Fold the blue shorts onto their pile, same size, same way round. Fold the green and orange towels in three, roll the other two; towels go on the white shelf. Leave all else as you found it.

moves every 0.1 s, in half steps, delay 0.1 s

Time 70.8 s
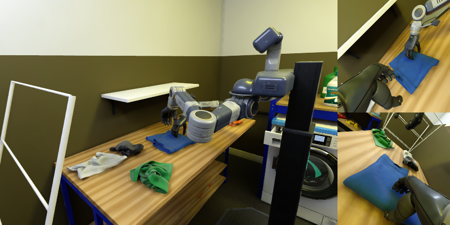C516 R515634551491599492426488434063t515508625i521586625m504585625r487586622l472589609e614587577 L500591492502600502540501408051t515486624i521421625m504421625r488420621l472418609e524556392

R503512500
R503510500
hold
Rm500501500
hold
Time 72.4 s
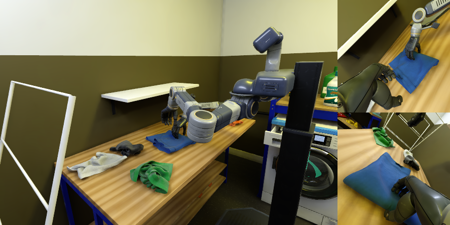C516 R514636551491599492426488434053t515508624i521576626m504577626r487572622l472577610e613587576 L500591492502600502540501409051t515486624i521421625m504421625r488420621l472418609e524556392

Rt500501500i500494500m500494500r500495500l500496500
Ri500493499m500494499r500495500l500496500
Rt500501500i500493499m500494499r500495500l500496500
Ri500493500m500494500r500495500l500495500
Rr500495500l500495500
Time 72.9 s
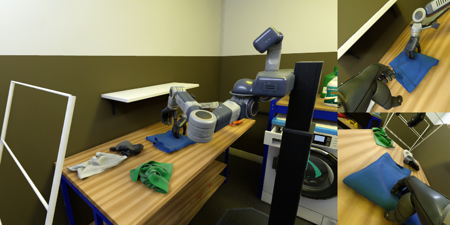C516 R514636551490599492426487434047t515508624i521569626m504570625r487564622l472571610e614587576 L500591492502600502540501409051t515486624i521421625m504421625r488420621l472418609e524556392

Ri500494500m500495500r500495500l500495500
Ri500492499m500494499r500495500l500494500
Ri500491499m500493499r500494500l500494500
Ri500492499r500494500l500494500
Ri500498499m500494500r500494500l501494500
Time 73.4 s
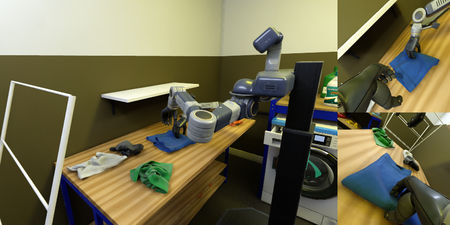C516 R514636551490599492426487434041t515508624i521563626m504564625r487556622l472562610e614587576 L500591492502600502540501409051t515486624i521421625m504421625r488420621l472418609e524556392

Rm500495500r500494500l501494500
Rm500494499r500494499l500494500
Rt500515499i500494498m500497498r500503499l500501500
Rt502533495i500485496m500493497l500502499
Rt504547486i499477491m501488495r500503500l500501499
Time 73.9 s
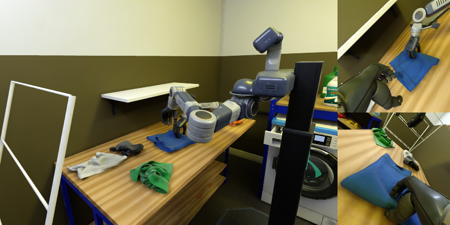C516 R514636551490599492426487434023t515522624i521558624m504560624r487554621l473557609e614588576 L500591492502600502540501408051t515486624i521421625m504421625r488420621l472418609e524556392

Rt504542483i499476490m501486495r500498500l500497500
Rt504536483i499477490m501486495r500494500l500495500
Rt503534484i500476490m500487496r501494500l500495500
Rt503536482i499474489m500486495r501493500l500495500
Rt502538481i498473488m500485494
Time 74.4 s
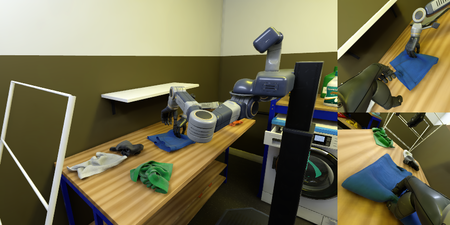C516 R514636551490599492426487434008t519529623i521552625m504552624r487551623l472551609e614587576 L500591492502600502540501408051t515486624i521421625m504421625r488420621l472418609e524556392

Rt502541480i497472487m501485494
Rt502542479i497472486m500485494r501491496
Rt502544478m498485494
Ri497473485m501485493
Rt501544478
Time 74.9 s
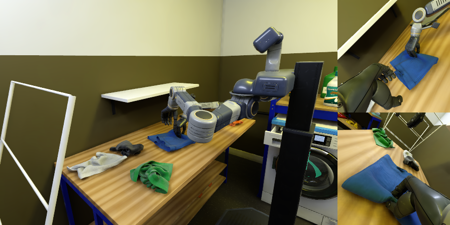C516 R514635551490599492426487433004t521529623i521550626m504547625r487545621l472549609e614587576 L500591492502600502540501408051t515486624i521421625m504421625r488420621l472418609e524556392

hold
Rt501545477
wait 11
R506500501
R504490499
R503474498497502502500e504488509
R504456495496500505500
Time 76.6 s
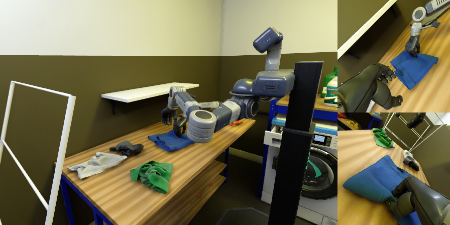C516 R515634551491599492426487434003t522530624i521551626m503547625r487544621l472549609e614586578 L500591492502600502540501408051t515486624i521421625m504421625r488420621l472418609e524556392

R505448494496500505500
R507446492495502504500
R506444495495502504500
R506444498496500505500
R508446497495502506500r501499499e510486513
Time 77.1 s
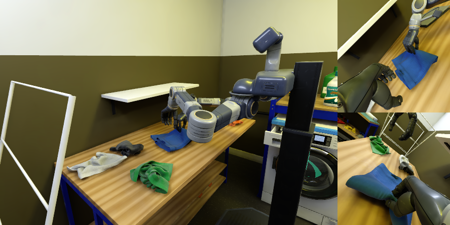C516 R515620549486598488427481435002t523532623i521552626m503547625r488543620l472549609e616583580 L500591492502600502540501408051t515486624i521421625m504421625r488420621l472418609e524556392

R509446496493504508500e512488513
R512444496493506508500e517492513
R516444498493506508500e520494513
R516444498493506510500i496470484e521496512
R517444500493508510500
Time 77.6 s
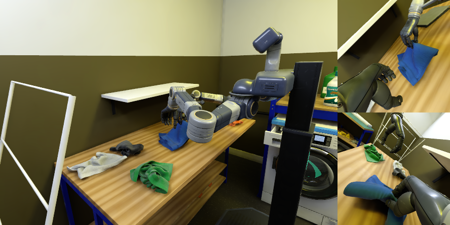C516 R517605548478596483426472439002t523533623i521552626m503547625r489542619l472549609e621580584 L500591492502600502540501408051t515486624i521421625m504421625r488420621l472418609e524556392

R518444501492508509500
R518446501492506509500
R520448503493506508500
R519450506494508509500
R519452509494510509500e523494511
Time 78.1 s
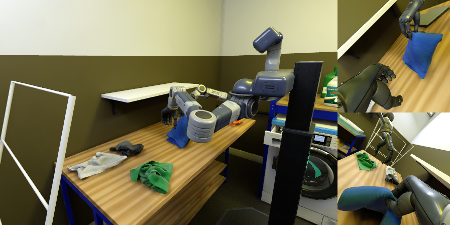C516 R521590548469593478425462446002t523533623i522553626m503547625r489542619l472549609e627580587 L500591492502600502540501408051t515486624i521421625m504421625r488420621l472418609e524556392

R517454510493512508500e523492511
R518456511494514509500e527494510
R522458516496518508500
R526458518496520508500
R530458520496520508500
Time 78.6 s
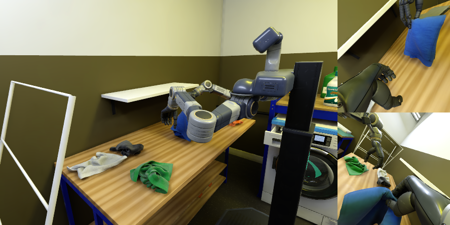C516 R526578552459589479421454459002t523533623i522553626m503547625r489542619l472549609e636578590 L500591492502600502540501408051t515486624i521421625m504421625r488420621l472418609e524556392

R532462523498520507500
R535464527498520507500
R537464530496520508500e545494507
R538466531496520508500e546496506
R538468531498518507500e541500502
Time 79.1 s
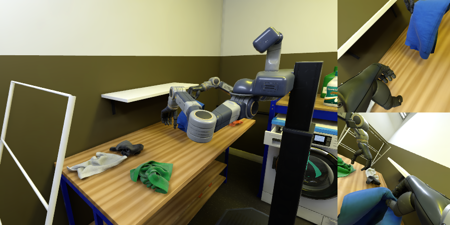C516 R534568559449585486419447476001t523533623i522553626m503547625r489542619l472549609e648577592 L500591492502600502540501408051t515486624i521421625m504421625r488420621l472418609e524556392

R536472528498516507500e537502500
R529480523499514506500e532500499
R520484517498510504500
R512490509
hold
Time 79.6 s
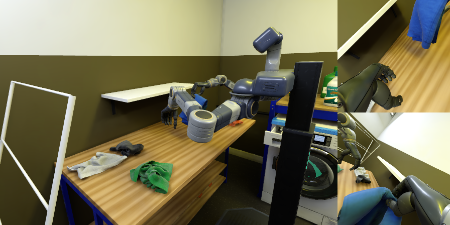C516 R541563566443582491419443487001t523533623i522553626m503547625r489542619l472549609e655577591 L500591492502600502540501408051t515486624i521421625m504421625r488420621l472418609e524556392

hold
hold
hold
hold
R503498498
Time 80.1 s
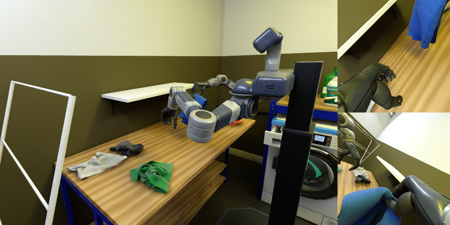C516 R541563566444582491419443487001t523533623i522553626m503547625r489542619l472549609e655577591 L500591492502600502540501408051t515486624i521421625m504421625r488420621l472418609e524556392

hold
hold
hold
hold
hold
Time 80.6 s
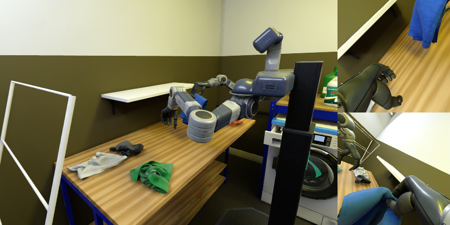C516 R541563566444582491419443487001t523533623i522553626m503547625r489542619l472549609e655577591 L500591492502600502540501408051t515486624i521421625m504421625r488420621l472418609e524556392

hold
hold
hold
hold
hold
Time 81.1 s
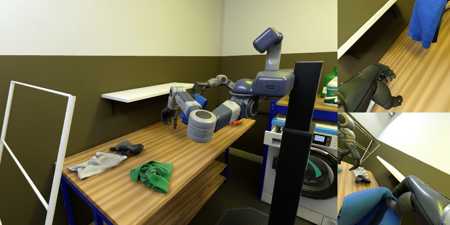C516 R541563566444582491419443487001t523533623i522553626m503547625r489542619l472549609e655577591 L500591492502600502540501408051t515486624i521421625m504421625r488420621l472418609e524556392

hold
hold
hold
hold
hold
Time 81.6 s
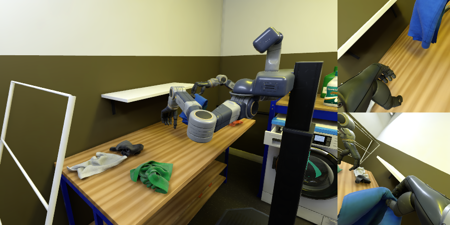C516 R541563566444582491419443487001t523533623i522553626m503547625r489542619l472549609e655577591 L500591492502600502540501408051t515486624i521421625m504421625r488420621l472418609e524556392

hold
hold
hold
hold
hold
